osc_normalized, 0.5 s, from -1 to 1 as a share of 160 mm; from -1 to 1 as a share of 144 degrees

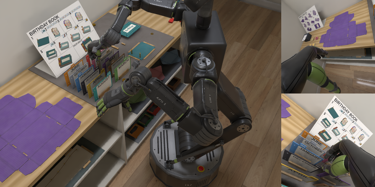R 555 -60 984, 8 -5 -100, 82 -57 10, 15, tips 15 32 125, 21 62 125, 4 62 126, -12 63 122, -28 64 109. L 403 392 1096, 0 -1 -100, -100 0 0, 96, tips 15 12 123, 21 -106 124, 4 -106 125, -13 -107 122, -28 -104 102. Base. Camera 274 1145 1990, 2 -69 -73, -100 -2 -2

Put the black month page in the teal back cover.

[0.046, 0.067, -0.149, -0.002, -0.001, 0.002, 0.68, 0.000, 0.000, 0.000, 0.000, 0.000, 0.000, 0.000, 0.000, 0.000, 0.000, 0.000, 0.000, 0.000, 0.000, 0.000, 0.000, 0.000, 0.000, 0.000, 0.000, 0.000, -1.00, 0.000, 0.000, 0.000, 0.000, 0.000, 0.000, 0.000, 0.000, 0.000, 0.000, 0.000, 0.000, 0.000, 0.000, 0.000, 0.000, 0.000, 0.000]
